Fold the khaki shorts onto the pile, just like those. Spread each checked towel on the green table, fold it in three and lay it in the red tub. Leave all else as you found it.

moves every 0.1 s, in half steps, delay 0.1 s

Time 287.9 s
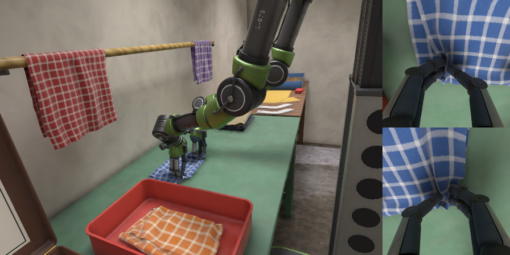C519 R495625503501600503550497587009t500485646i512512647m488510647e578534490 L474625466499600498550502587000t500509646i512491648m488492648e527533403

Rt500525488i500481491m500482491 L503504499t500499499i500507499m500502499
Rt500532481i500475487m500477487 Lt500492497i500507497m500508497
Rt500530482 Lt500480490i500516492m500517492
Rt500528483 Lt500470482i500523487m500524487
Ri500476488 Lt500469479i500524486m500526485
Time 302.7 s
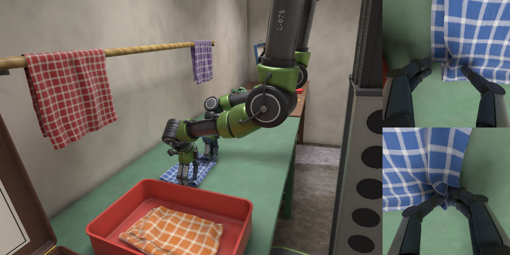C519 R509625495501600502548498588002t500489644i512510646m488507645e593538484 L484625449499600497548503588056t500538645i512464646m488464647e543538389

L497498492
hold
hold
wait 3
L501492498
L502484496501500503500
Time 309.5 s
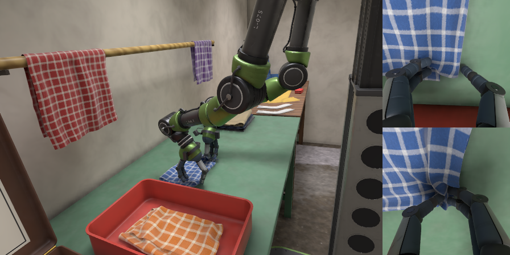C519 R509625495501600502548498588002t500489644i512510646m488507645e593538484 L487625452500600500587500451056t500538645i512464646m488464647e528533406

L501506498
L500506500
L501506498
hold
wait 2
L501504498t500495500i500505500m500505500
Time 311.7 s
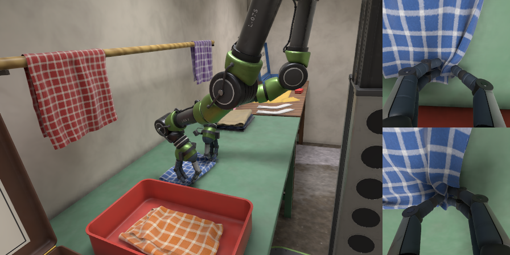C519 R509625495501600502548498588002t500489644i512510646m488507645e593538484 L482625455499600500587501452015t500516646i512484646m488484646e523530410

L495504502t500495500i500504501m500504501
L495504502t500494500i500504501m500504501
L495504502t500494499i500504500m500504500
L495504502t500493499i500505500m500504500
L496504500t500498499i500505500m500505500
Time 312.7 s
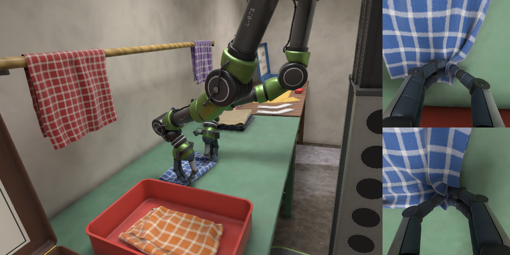C519 R509625495501600502548498588002t500489644i512510646m488507645e593538484 L480625456500600500587500451003t500514646i512495647m488494647e521529412

Li500502499m500502499
Lt500485494i500510495m500511495
Lt500474487i500518490m500519490
Lt500468480i500523486m500525486
hold
hold
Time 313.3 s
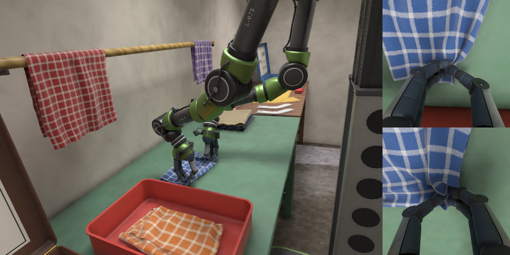C519 R509625495501600502548498588002t500489644i512510646m488507645e593538484 L480625456500600500587500451000t500510645i512498646m488497646e520529412

Lt500471482
hold
R500496500502500501500 L502500496501500503500
R497490501503500503500 L499492497503500503500
R497480503504500506500 L498484499504500506500
R495470502507500510500 L495474502505500509500
R494464504508500512500 L495466502506500511500
R492460503508500512500 L495460502507500514500
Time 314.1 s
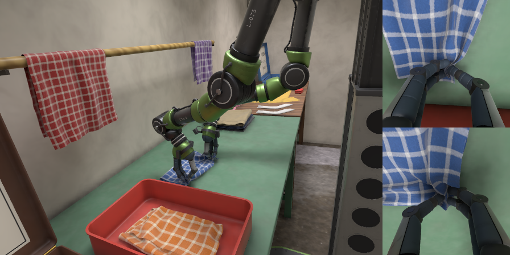C519 R508622496498600504548497588002t500489644i512510646m488507646e596538483 L479623456496600502587504451000t500510645i512498646m488497646e524531409

R492460503507500514500 L494460504509500515500
R492460503508500512500 L492460503507500514500
R494464504508500512500 L492464503508500512500
R494468504506500511500 L494466504506500511500
R497476503 L497476503
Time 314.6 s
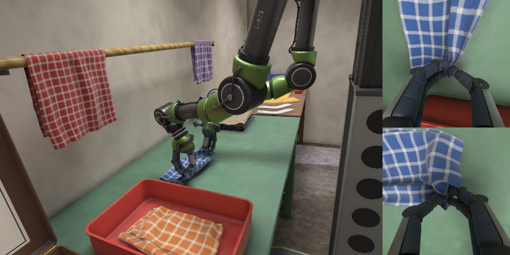C519 R506614497489599509548497588002t500489644i512510646m488507646e601538481 L477615457487599507586514452000t500510645i512498646m488497646e530534404

R497484501502500505500 L497484501
L500492500501500503500
hold
hold
hold
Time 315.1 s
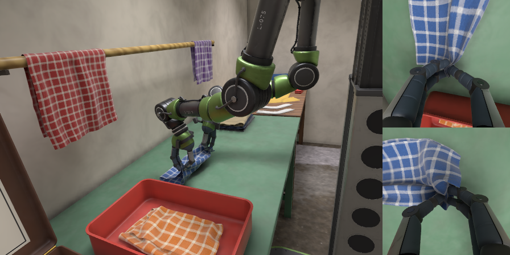C519 R505612497486598511548497588002t500489644i512510646m488507646e602538481 L477613458485598508586518452000t500510645i512498646m488497646e531534403

R503510499499500497500 L503510499499500497500
R505520498497500492500 L505520498497500492500
R508532497492500488500 L508530497495500487500
R511538496491500485500 L508536497491500485500
R512544492489500484500 L511540494491500485500
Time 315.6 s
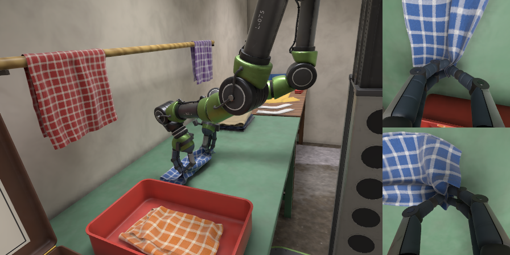C519 R506616497491599508548497588002t500489644i512510646m488507646e599538482 L478617457490599506587512452000t500510645i512498646m488497646e528533406

R515544491491500485500 L514542493491500485500
R515540491492500488500 L515540491493500486500
R515532491494500489500 L514534493494500489500
R511522494 L511522494495500491500
hold
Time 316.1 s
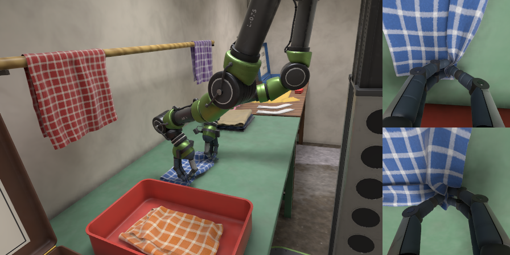C519 R509624495500600503547498588002t500489644i512510646m488507646e595538484 L480624456499600501587502451000t500510644i512498646m488497646e522530411

R503504497 L504506495
hold
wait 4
R501500498
R501502498
hold
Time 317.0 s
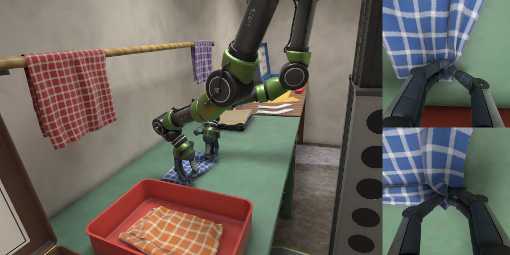C519 R509624495501600502547498588002t500489644i512510646m488507646e594538484 L481624456500600500587500451000t500510644i512498646m488497646e521529411

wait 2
L502502496t500472483i500522487m500521487
L504502495t500482490i500511493m500510493
L507502494t500504498i500489499m500489499
L510500493t500520501i500477501m500474501
L510500493t500524502i500473501m500472501
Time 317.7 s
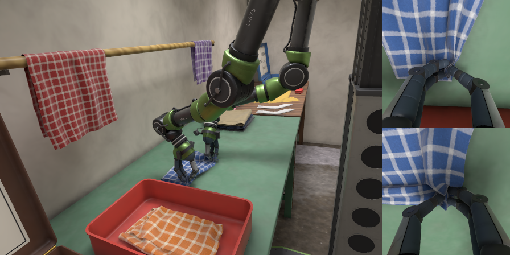C519 R509624495501600502547498588002t500489644i512510646m488507646e594538484 L481625456500600500587500451001t500511643i512493645m488492645e522530411

L509498495i500479501m500480501
L509498495t500507500i500490500m500492500
L509498495t500501500
L509498495
L509498495
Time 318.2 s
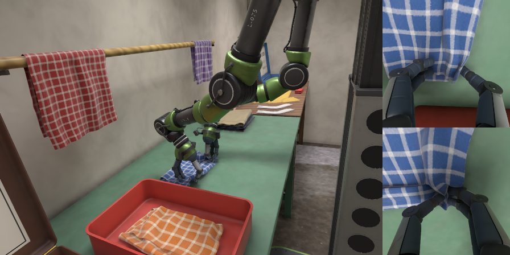C519 R509624495501600502547498588002t500489644i512510646m488507646e594538484 L483625455500600500587500451046t500532645i512469646m488469646e524531409

L509498495
L510498493
L510498493
L510498493
L509498495
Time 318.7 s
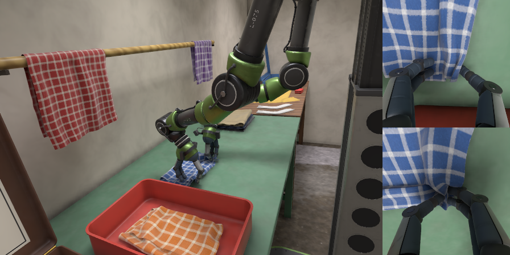C519 R509624495501600502547498588002t500489644i512510646m488507646e594538484 L484625454500600500587500451046t500532645i512469646m488469646e525532408

L509498495
L509498495
L509498495
hold
hold
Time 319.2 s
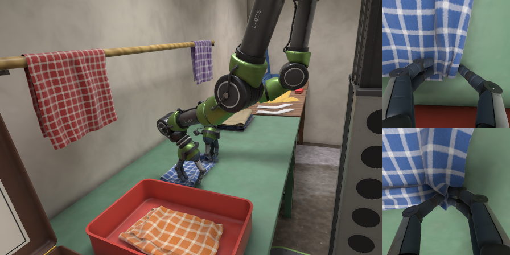C519 R509624495501600502547498588002t500489644i512510646m488507646e594538484 L486624453500600500587500451046t500532645i512469646m488469646e527532407

hold
hold
L506498496
L510498493501500503500
L512498492503500503500
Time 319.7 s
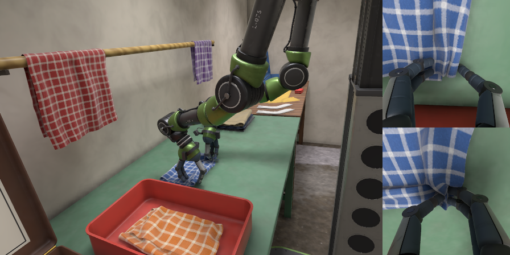C519 R509624495501600502547498588002t500489644i512510646m488507646e594538484 L486624453500600500587500451046t500532645i512469646m488469646e528533406

L515496491
L515494491502500505500
L513492490502500505500
L510490493503500508500
L506486492505498509500
